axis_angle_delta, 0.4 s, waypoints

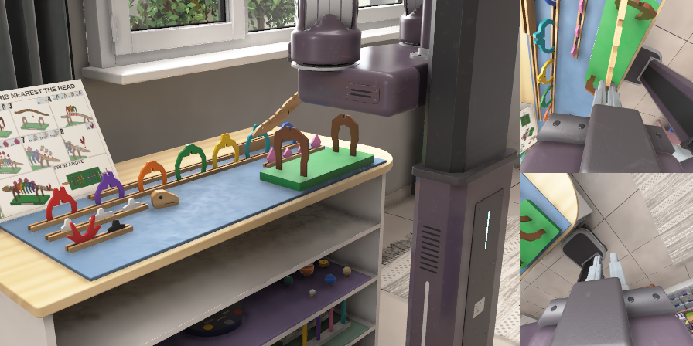R 144 -441 1008, 0 0 -100, -47 -88 0, 16. L 342 -100 966, 0 1 -100, -99 -16 0, 5. Base. Camera -695 1147 1280, 66 -68 -31, -72 -69 -2

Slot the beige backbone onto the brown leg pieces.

right position: 0.0 0.0 0.0
left position: -1.4 -1.5 -2.6; rotation: 0.00 -0.01 -1.00 9.3; gripper: 0.0
base: 0.0 0.0 0.0
